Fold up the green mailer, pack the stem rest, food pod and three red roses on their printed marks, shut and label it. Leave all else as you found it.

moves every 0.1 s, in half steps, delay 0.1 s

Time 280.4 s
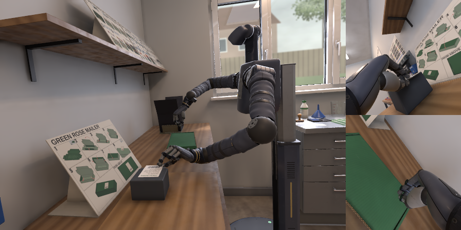C507 R506562603500600500404500472000t514542623i522551625m504549625r487551622l472553609e579493672 L481574451423542452536591522000t515461625i524448626m507446626r491460566l478461559e572540423

Ll501499497
Lr500500497
Lr500500497l500500498
Ll500500498
Lr500500497l500500498
L503500501
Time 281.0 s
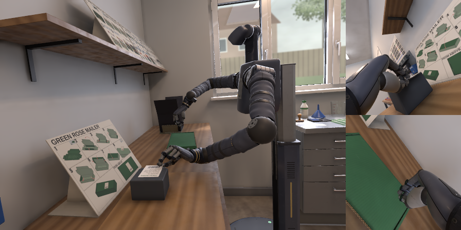C507 R506562603500600500404500472000t514542623i522551625m504549625r487551622l472553609e579493672 L481574450423542452536591522000t515460624i524449626m506446625r490460561l479460555e572540423

L504492507r500499497l500499498
L503482514
L506464524
L509446534r499499499l500499498
L507430539e487486496
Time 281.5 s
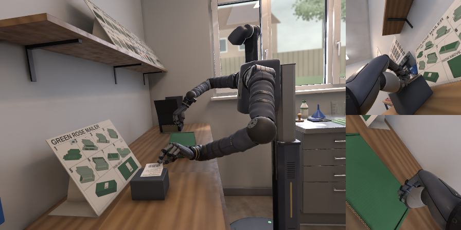C507 R506562603500600500404500472000t514542623i522551625m504549625r487551622l472553609e579493672 L482569454423542452536591522000t514459624i524450626m506446625r491459557l479459552e571539422

L509426547500502500500e481486499
L517446559499514498500m500506497r500499499
L528472571498526496500
L536486578500532496500
L537490580500536496500
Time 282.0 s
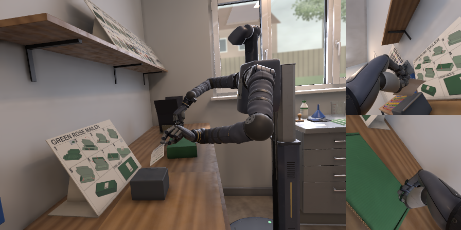C507 R506562603500600500404500472000t514542623i522551625m504549625r487551622l472553609e579493672 L487555471418544463541590517000t515459624i524450626m507446625r490458556l478458551e570537421

L536494578498536496500
L536494578498536496500e500494496
L536494578500538496500
Ri500499500 L535492579500538496500
L536492581500536496500
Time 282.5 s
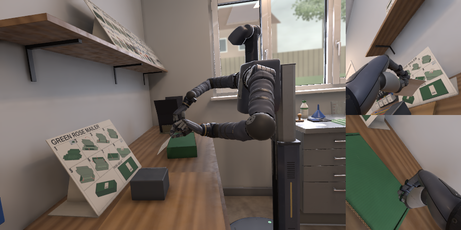C507 R506562603500600500404500472000t514542623i522551625m504549625r487551622l472553609e579493672 L496553494412547492548588500000t515459624i524450626m507446625r490458556l478458551e570537421

L535494579500536496500
L530496579500536496500e487502509
L524496580500534496500
L519500583499532494500
L515502585499530494500
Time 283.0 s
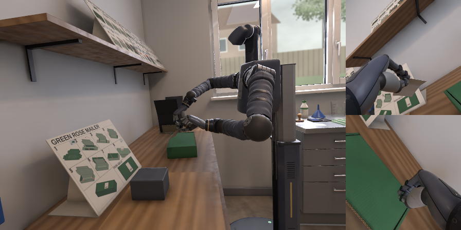C507 R506562603500600500404500472000t514542623i522551626m504549624r487551622l472553609e579493672 L505552520418552522549585482000t515459624i524450626m507446625r490458556l478458551e567540425

L514502583500530496500e472516528
Ri500498499 L513502581500530496500e468512530
L511502582500530496500e468514533
L512502584500530496500e467514536
L512502584500530496500e464510539
